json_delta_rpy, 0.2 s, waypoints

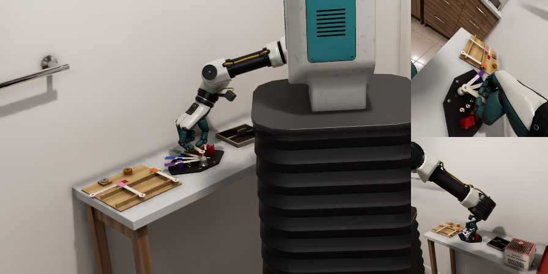R 349 -448 38, 1 0 -100, 81 58 1, 1, tips 17 35 107, 19 56 108, 6 44 68, -10 41 61, -21 40 55. Base. Camera 81 1389 840, 12 -92 -38, -99 -9 -9

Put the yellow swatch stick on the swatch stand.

{"arm": {"position": {"x": -0.6, "y": 0.0, "z": -1.4}, "grip": 0.00, "thumb": {"thumb_x": 0.0, "thumb_y": 1.5, "thumb_z": -1.1}, "index": {"index_x": 0.0, "index_y": -2.6, "index_z": -1.3}, "middle": {"middle_x": -0.1, "middle_y": 0.1, "middle_z": 0.0}, "ring": {"ring_x": -0.1, "ring_y": -0.6, "ring_z": 0.5}, "little": {"little_x": 0.2, "little_y": 0.0, "little_z": 0.0}}, "base": {"forward": 0.3, "left": 0.3, "turn_left": 0.1}}
